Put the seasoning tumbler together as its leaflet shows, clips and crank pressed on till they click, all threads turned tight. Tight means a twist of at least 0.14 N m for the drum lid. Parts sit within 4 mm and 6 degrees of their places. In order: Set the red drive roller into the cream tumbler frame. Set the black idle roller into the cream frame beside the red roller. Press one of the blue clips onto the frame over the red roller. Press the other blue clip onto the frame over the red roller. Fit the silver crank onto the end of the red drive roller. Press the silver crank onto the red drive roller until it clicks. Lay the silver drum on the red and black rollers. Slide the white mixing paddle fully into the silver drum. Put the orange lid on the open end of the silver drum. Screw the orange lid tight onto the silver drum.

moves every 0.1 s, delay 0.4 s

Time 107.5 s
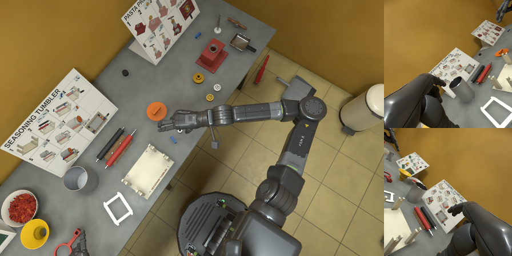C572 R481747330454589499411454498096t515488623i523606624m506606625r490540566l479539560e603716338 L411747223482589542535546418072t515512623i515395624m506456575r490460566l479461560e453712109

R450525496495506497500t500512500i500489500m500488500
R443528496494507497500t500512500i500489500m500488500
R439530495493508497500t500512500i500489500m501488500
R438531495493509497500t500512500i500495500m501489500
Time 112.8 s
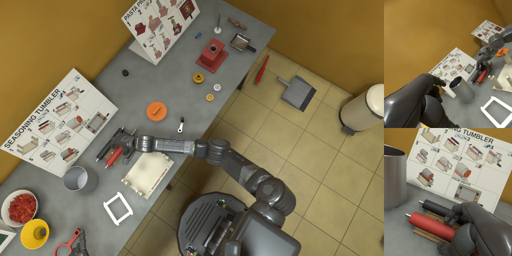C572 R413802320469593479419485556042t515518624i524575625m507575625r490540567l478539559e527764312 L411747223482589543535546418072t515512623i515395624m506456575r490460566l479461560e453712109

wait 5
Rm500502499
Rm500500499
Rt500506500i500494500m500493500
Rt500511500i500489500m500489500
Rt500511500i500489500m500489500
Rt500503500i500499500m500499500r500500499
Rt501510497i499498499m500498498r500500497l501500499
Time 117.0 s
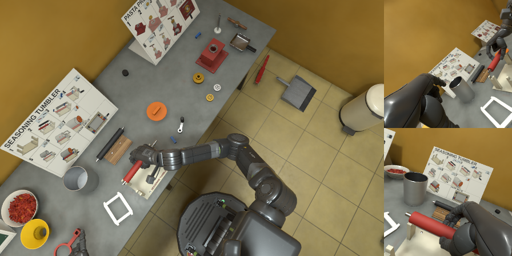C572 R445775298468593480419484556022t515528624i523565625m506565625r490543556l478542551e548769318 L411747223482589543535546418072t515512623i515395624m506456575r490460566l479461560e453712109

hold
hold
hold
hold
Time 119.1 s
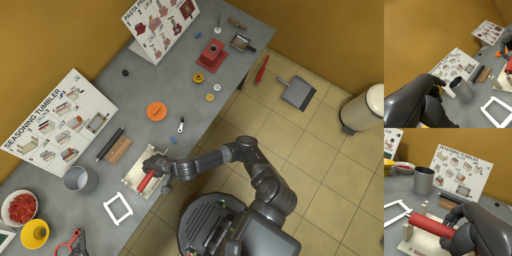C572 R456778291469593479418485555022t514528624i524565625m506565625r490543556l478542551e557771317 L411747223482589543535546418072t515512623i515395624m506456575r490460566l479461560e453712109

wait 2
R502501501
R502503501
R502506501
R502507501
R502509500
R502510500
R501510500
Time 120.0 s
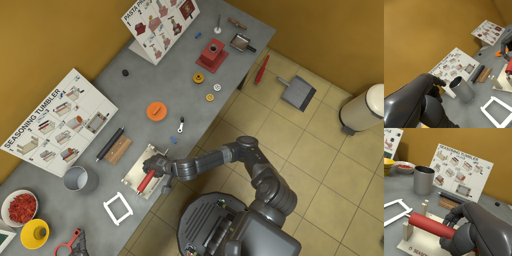C572 R456779291469593479418485555022t514528624i524565625m506565625r490543556l478542551e558771317 L411747223482589543535546418072t515512623i515395624m506456575r490460566l479461560e453712109

R501508501500500501500
R501505501
R501503501
hold
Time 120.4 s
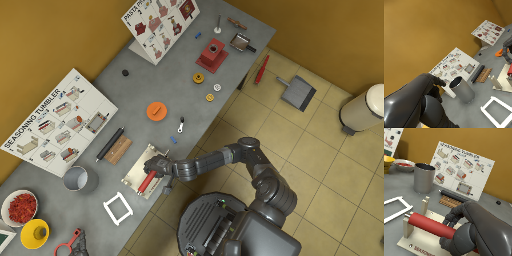C572 R457783291469593479418485555022t514528624i524565625m506565625r490543556l478542551e560772316 L411747223482589543535546418072t515512623i515395624m506456575r490460566l479461560e453712109

hold
hold
Rt503523492
hold
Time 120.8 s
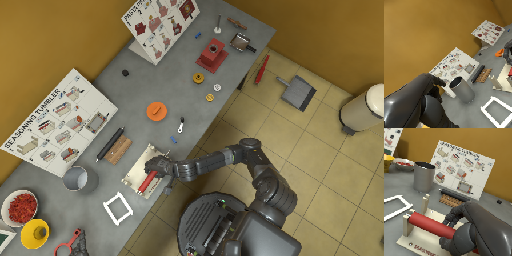C572 R457786291468592479418485555022t515528624i524565625m506565625r490543556l478542551e562773315 L411747223482589543535546418072t515512623i515395624m506456575r490460566l479461560e453712109

hold
hold
hold
hold
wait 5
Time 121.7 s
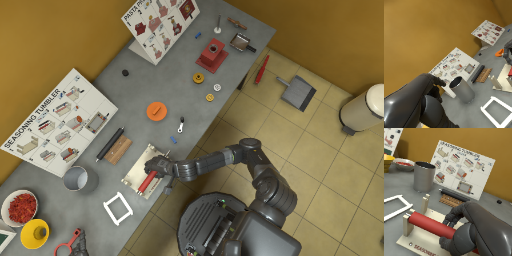C572 R457786291468592479418485555022t515528624i524565625m506565625r490543556l478542551e562773315 L411747223482589543535546418072t515512623i515395624m506456575r490460566l479461560e453712109

R501500501t501514496i499493498m500493497
Rt500502500i500499500m500499500
Rt500499500i500501500m500501500
Rt500499500i500502500m500501500
Rt500499500i500502500m500502500
Rt500498500i500502500m500502500
R500500500t500493500i500507500m500507500r500498502l500499502
Rt500493500i500507500m500508500r500499504l500499503
Rr500497504l501498505
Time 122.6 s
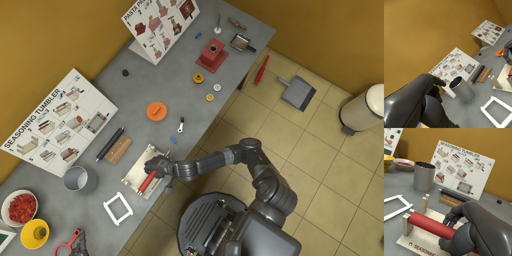C572 R457786291468592479418485555026t515526624i524567625m506567625r490543556l478542551e562773315 L411747223482589543535546418072t515512623i515395624m506456575r490460566l479461560e453712109

Rr500499505l500499503
Rr500500504l501498503
Rr500500504l501498503
Rr500500502l501499503
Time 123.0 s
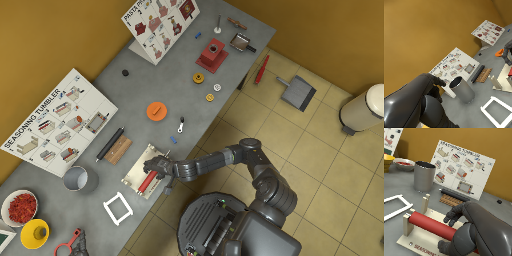C572 R457786291469592479418485555038t515520624i524573625m506573625r490542558l478541553e562773315 L411747223482589543535546418072t515512623i515395624m506456575r490460566l479461560e453712109

Rr500500502
hold
R501499501r500500501
R501497501
R501494501
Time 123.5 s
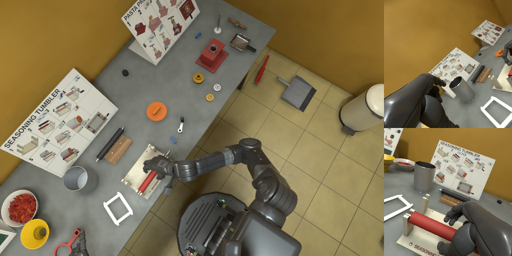C572 R457786291468592479418485555042t515518624i524575625m506575625r490540565l479539559e562773315 L411747223482589543535546418072t515512623i515395624m506456575r490460566l479461560e453712109

R500488501
R499479502500499500500
R495471505502497501500
R487465511505494502500
R478466518508491504500
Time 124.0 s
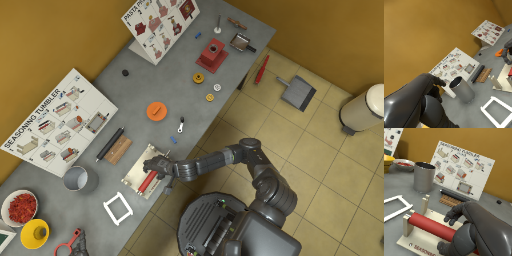C572 R457784291468592479418485555042t515518624i524575625m506575625r490540566l479539559e561773315 L411747223482589543535546418072t515512623i515395624m506456575r490460566l479461560e453712109

R467469527509489505500
R458476535509489505500e475475519
R451483541508491504500
R448492543505495503500
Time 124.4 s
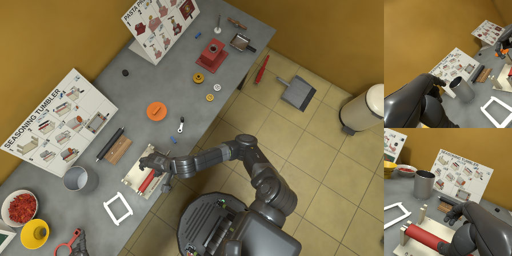C572 R453773293468593481416481550042t515518624i524575625m506575625r490540566l479539559e556770318 L411747223482589543535546418072t515512623i515395624m506456575r490460566l479461560e453712109

R447500542501499501500
R448508541498503500500
R451518540495506498500
R456526537492509497500
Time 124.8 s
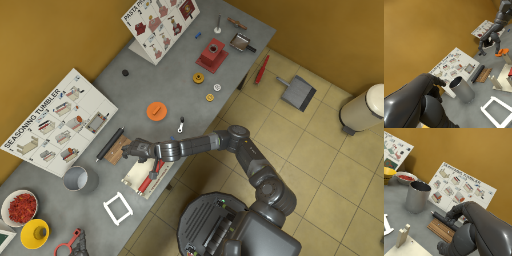C572 R436765306465593487411471536042t515518624i524575625m506575625r490540566l479539559e546761325 L411747223482589542535546418072t515512623i515395624m506456575r490460566l479461560e453712109

R464531531491511496500
R472531524491511496500
R481525517493509497500
R489516510496507498500
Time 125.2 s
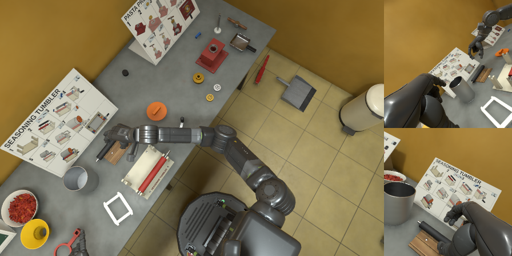C572 R416769321466593485412474540042t515518624i524575625m506575625r490540566l479539559e531755323 L411747223482589542535546418072t515512623i515395624m506456575r490460566l479461560e453712109

R496508504
R500503501
hold
hold
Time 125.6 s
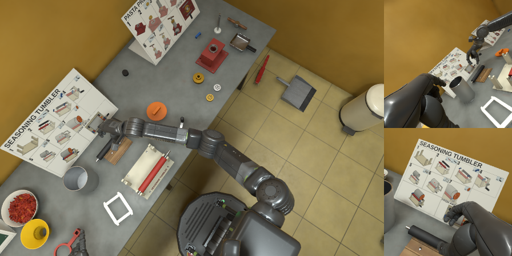C572 R405780330469592478417484553042t515518624i524575625m506575625r490540566l479539559e519751317 L411747223482589542535546418072t515512623i515395624m506456575r490460566l479461560e453712109

hold
hold
hold
R502499500
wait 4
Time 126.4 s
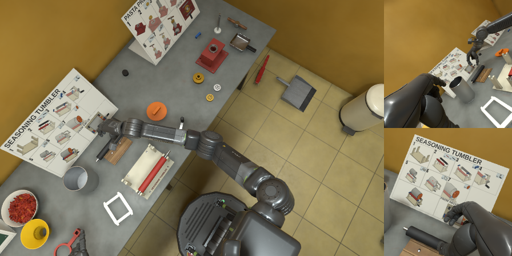C572 R404781330469593479418485555042t515518624i524575625m506575625r490540566l479539559e517751316 L411747223482589542535546418072t515512623i515395624m506456575r490460566l479461560e453712109

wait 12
R500504500
R498511499
R496522497
R495529496
R494533496
R495532498
R497526498
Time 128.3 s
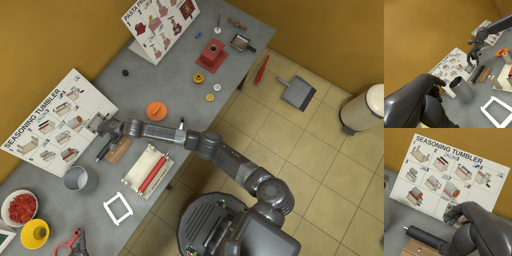C572 R404783330469593479418485555042t515518624i524575625m506575625r490540566l479539559e517751315 L411747223482589543535546418072t515512623i515395624m506456575r490460566l479461560e453712109

R499519499
R500511500
R501507501
hold
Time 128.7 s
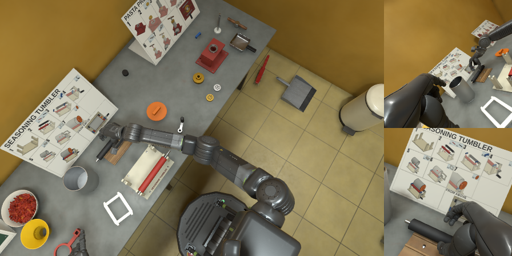C572 R402795328469593479418485555042t515518624i524575625m506575625r490540566l479539559e514753311 L411747223482589542535546418072t515512623i515395624m506456575r490460566l479461560e453712109

hold
hold
hold
hold
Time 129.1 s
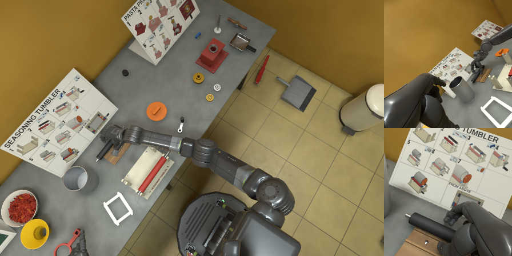C572 R401801328469593479418485555042t515518624i524575625m506575625r490540566l479539559e513754308 L411747223482589543535546418072t515512623i515395624m506456575r490460566l479461560e453712109

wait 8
Rt500501500
hold
Rt500502500i500499500m500498500
R501499500t500507500i500493500m500493500
Rt500512500i500488500m500488500
Rt500502500i500499500m500499500
Rt500508498i499497499m500497499r500500499l500500499
Rt501508498r500500498l500501498
Rt501511498i500495499m500494499r500500497
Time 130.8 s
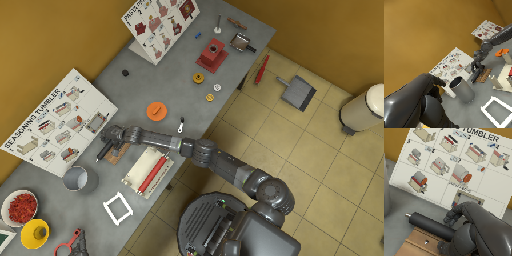C572 R401802328469593479418485555037t515521625i524573625m506573625r490540566l479539559e513754308 L411747223482589543535546418072t515512623i515395624m506456575r490460566l479461560e453712109

Rt500510498i500495499m500495499r500500497l500501498
Rt500511497i500495499m500495498l500500498
Rt500512497i499494499m500494498r500501498l500500498
Rt501514497i499494499r500501497l501501498
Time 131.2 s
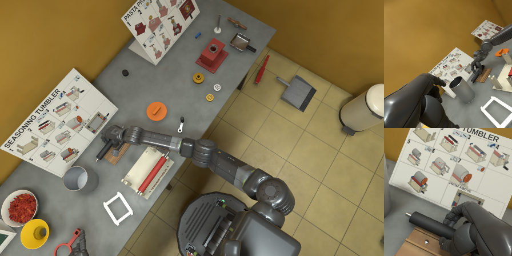C572 R401802328469593479418485555026t515527624i523568625m506568625r490540565l479539559e513754308 L411747223482589543535546418072t515512623i515395624m506456575r490460566l479461560e453712109

Rt501515496i499493499m499493498l501501498
Rt501516495i499492498m499492497r500500497l500501498
Rt501518495i499491498m499491497r500501498l500500498
hold
Rr499501498l500501498
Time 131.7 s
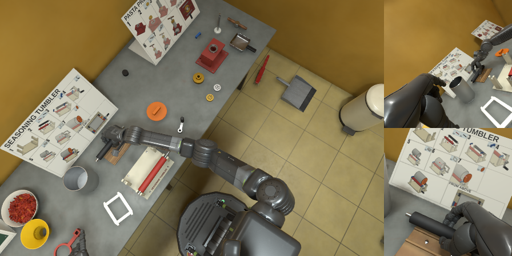C572 R401802328469593479418485555023t516528624i523566625m507566625r490541561l478540555e513754308 L411747223482589543535546418072t515512623i515395624m506456575r490460566l479461560e453712109

hold
R501497500
R501493500
R502484500
R502474500t502521493i499490497m500490496r500501499e504495510
R504463499t502523492i499489497m500489496
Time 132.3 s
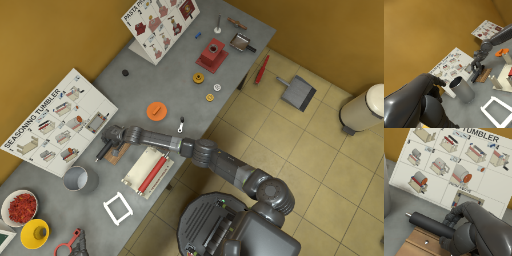C572 R401801328469593479418485555023t515528624i523566625m506566625r490542557l478542551e513754308 L411747223482589543535546418072t515512623i515395624m506456575r490460566l479461560e453712109

R506456497t503526491i499488496m500488495
R512453492
R519456488i498488496
R529466481
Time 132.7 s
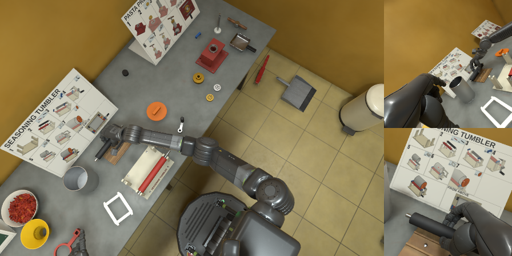C572 R401796328469593479418485555022t515528624i524566625m506566625r490543556l478542551e514753310 L411747223482589543535546418072t515512623i515395624m506456575r490460566l479461560e453712109

R537475476
R545487469
R551494465e539521507
R551500465e539520505
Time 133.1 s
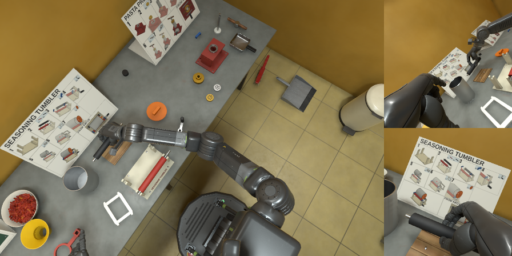C572 R406779325469593479418484555022t515529624i524565625m507566625r490543556l478542551e518753315 L411747223482589543535546418072t515512623i515395624m506456575r490460566l479461560e453711108

R548504467e536517502
R539506473e530514499
R531507479e524511498
R521507486e517508498
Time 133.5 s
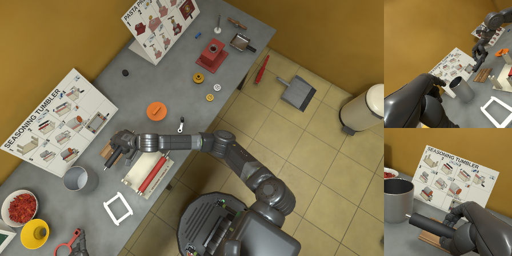C572 R424774313468593480418484555022t515529624i523565625m507566625r490543556l478542551e531760319 L411747223482589543535546418072t515512623i515395624m506456575r490460566l479461560e453712109

R514506492e511505499
R507503496
hold
hold
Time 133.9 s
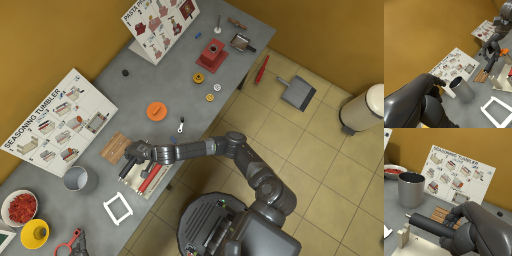C572 R437776304468593479418484555022t515529624i523565625m507566625r490543556l478542551e544765320 L411747223482589543535546418072t515512623i515395624m506456575r490460566l479461560e453712109

hold
hold
hold
hold
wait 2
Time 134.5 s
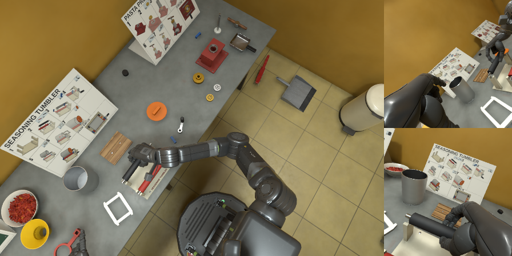C572 R440778302469593479418485555022t515529624i523565625m507566625r490543556l478542551e547767319 L411747223482589543535546418072t515512623i515395624m506456575r490460566l479461560e453712109

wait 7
R501500500499501500500
R501502500t504526491
R502505500498500501500
R502507501498500502500
R502510501
R502511501
R501509500499500501500
R501507500
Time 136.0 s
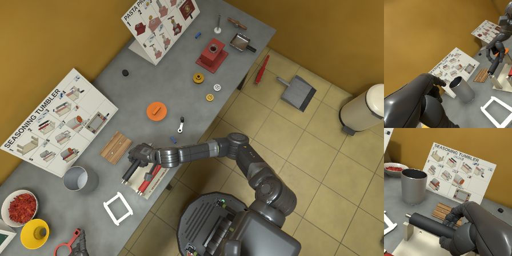C572 R440779302469592478418485556022t515529624i523565625m507566625r490543556l478542551e547768319 L411747223482589543535546418072t515512623i515395624m506456575r490460566l479461560e453712109

R501505500
R501503501
hold
hold
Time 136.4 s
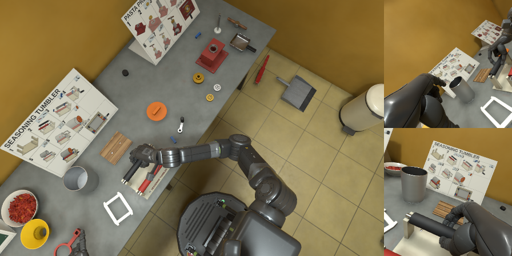C572 R440784302467591477418485556022t515529624i523565625m507566625r490543556l478542551e550769318 L411747223482589543535546418072t515512623i515395624m506456575r490460566l479461560e453712109

hold
hold
hold
hold
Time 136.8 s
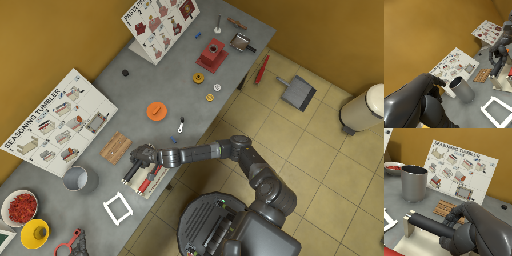C572 R440785302467591476419485556022t516529624i523565625m507566625r490543556l478542551e550770317 L411747223482589543535546418072t515512623i515395624m506456575r490460566l479461560e453712109

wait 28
Rt504525491m499489496
R501500500t502512497i499494499m499495499
Rt500499500i500501500m501500500
Rm500501500
Rt500498500i500501500m500501500
Rt500498500i500502500m500502500
Rt500497500i500503500m500503500
Rt500492500i500508500m500508500r500499502l500500502
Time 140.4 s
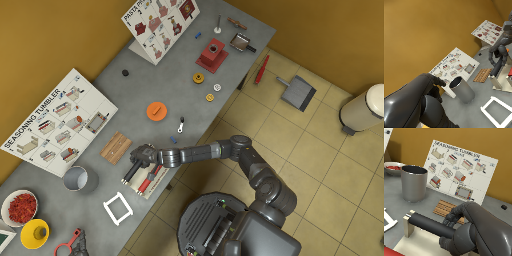C572 R440785302467591476419485556025t516527625i523567626m507567625r490543556l478542551e550770317 L411747223482589543535546418072t515512623i515395624m506456575r490460566l479461560e453712109

Ri500506500m500506500r500498506l501498505
Ri500504500r500499504l500499503
Rr500497504l501498505
Rr500498504
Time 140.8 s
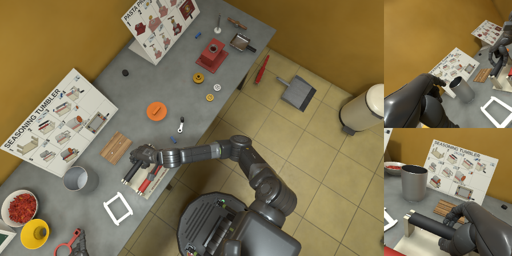C572 R440785302467591476419485556030t515524625i524570625m507570625r490543556l478542551e550770317 L411747223482589543535546418072t515512623i515395624m506456575r490460566l479461560e453712109

Rl501499504
hold
Rr500500502
Rr500501502
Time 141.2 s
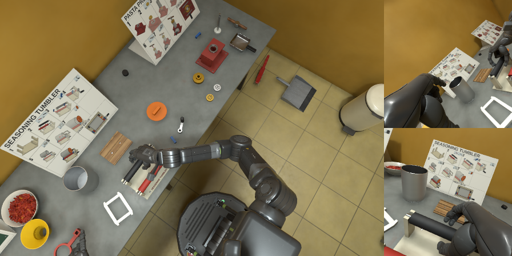C572 R440785302467591476419485556042t515518625i524575626m507575625r490540562l478540556e550770317 L411747223482589543535546418072t515512623i515395624m506456575r490460566l479461560e453712109

hold
R501497501
R501494501
R501487501
R502479501
R507471504502498500500
R514466509504496501500
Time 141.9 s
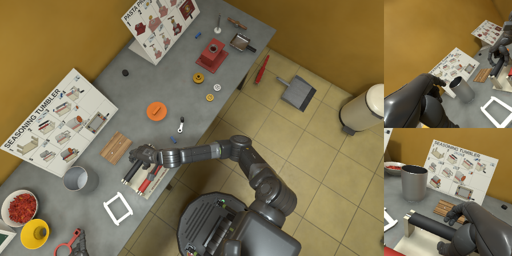C572 R440785302467591476419485556042t515518625i524575626m507575625r490540566l479539559e550770317 L411747223482589543535546418072t515512623i515395624m506456575r490460566l479461560e453712109

R524464516508492503500
R534464522510489505500
R543466527513485506500e552468532
R549468530515483506500
